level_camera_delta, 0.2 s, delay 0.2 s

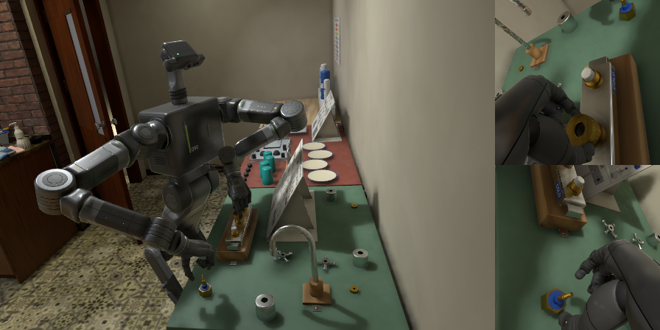R -216 661 849, 0 100 0, 72 0 70, 31, tips 15 15 124, 15 78 125, 6 43 74, -10 40 66, -21 39 60. L -105 639 1141, 1 100 1, -29 0 96, 21, tips 14 -21 124, 14 -70 125, 7 -45 63, -10 -43 56, -22 -42 50. Base. Camera 747, -4 36 93, 99 11 0

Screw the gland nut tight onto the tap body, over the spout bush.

R500500500500500500501t500500500i499500500m500500500r500500500l500500500 L498499504499499502503t500502500i499498500m500500500r500500500l500500500 B500500500
